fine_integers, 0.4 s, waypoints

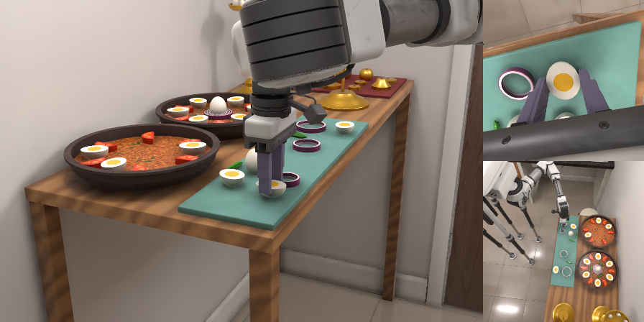R 534 53 38, 0 1 -100, -13 99 1, 40. Base. Camera 75 839 411, 52 -78 -35, -84 -54 -2
53363,5349,3820,-2016,31311,84,4020,0,0,0

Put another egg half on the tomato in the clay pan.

53613,5399,5055,-1879,31319,80,3896,0,0,0
